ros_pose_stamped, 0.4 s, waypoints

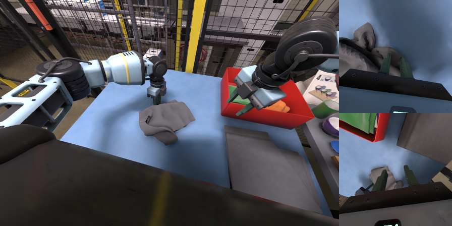R 478 -141 197, 10 10 -99, -81 -57 -14, 45. L 559 185 17, -20 3 -98, 96 -19 -21, 24. Base. Head 14 54. Camera 185 18 499, 56 14 -81, 25 -97 0
right_pose: {position: {x: 0.4777, y: -0.1406, z: 0.1974}, orientation: {x: -0.887, y: 0.456, z: -0.022, w: 0.068}}
right_gripper: {position: 0.0454}
left_pose: {position: {x: 0.5595, y: 0.1855, z: 0.0168}, orientation: {x: -0.769, y: -0.630, z: 0.071, w: 0.076}}
left_gripper: {position: 0.0243}
base: {forward: 0.0000, left: 0.0000, turn_left: 0.000}
head: {pan: 0.251, tilt: 0.951}

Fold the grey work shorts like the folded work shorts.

left_pose: {position: {x: 0.5552, y: 0.1865, z: 0.0160}, orientation: {x: -0.769, y: -0.630, z: 0.071, w: 0.076}}
left_gripper: {position: 0.0079}
base: {forward: 0.0000, left: 0.0001, turn_left: 0.000}
